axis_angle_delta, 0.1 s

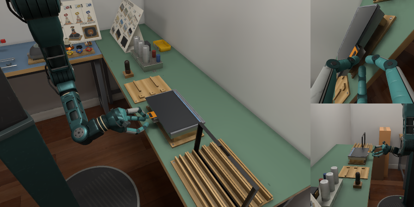R 279 -164 53, 86 -34 -38, -35 14 -92, 17, tips 0 -16 152, 15 9 153, -15 8 152. Base. Camera -116 -620 643, 54 54 -64, 70 -71 -1

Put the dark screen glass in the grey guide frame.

position: 0.7 -0.3 0.0; rotation: -0.65 -0.21 -0.73 0.1; thumb: 0.0 0.0 0.0; index: -0.1 0.0 0.0; middle: 0.0 -0.1 0.0
